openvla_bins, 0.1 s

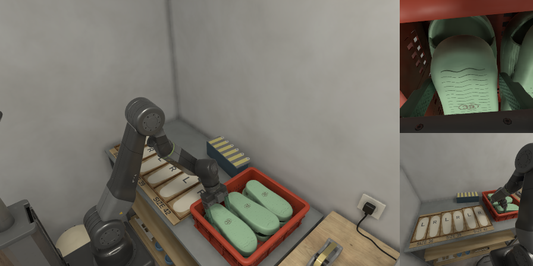R 86 349 1126, 25 92 30, 78 -38 50, 89. Base. Camera 1034, -3 -83 -56

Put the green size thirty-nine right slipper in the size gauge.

128 128 128 128 128 128 199 128 128 128
